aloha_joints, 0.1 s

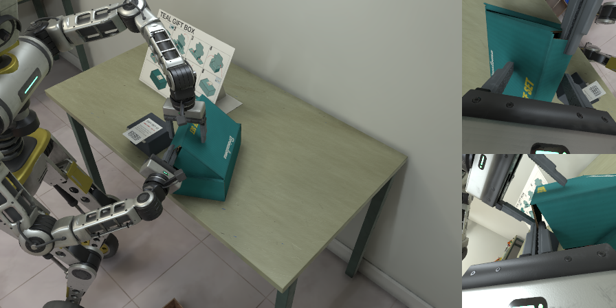R joints 23 15 -19 87 105 -67 -33, 474 -2 955, 10 100 0, 75 -7 -66, 2. L joints 106 14 -111 75 109 -77 -39, 509 51 966, 1 1 -100, -100 9 -1, 87. Torso joints 405. Base. Camera 747 -854 1818, -8 70 -71, 99 11 -1
[1.842, 0.243, -1.944, 1.316, 1.895, -1.350, -0.674, 0.79, 0.410, 0.257, -0.339, 1.516, 1.836, -1.165, -0.577, 0.02, 0.405, 0.000, 0.000, 0.000]

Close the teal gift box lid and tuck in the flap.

[1.825, 0.244, -1.948, 1.318, 1.879, -1.330, -0.665, 0.79, 0.410, 0.257, -0.339, 1.517, 1.835, -1.164, -0.580, 0.00, 0.406, 0.000, 0.000, 0.000]
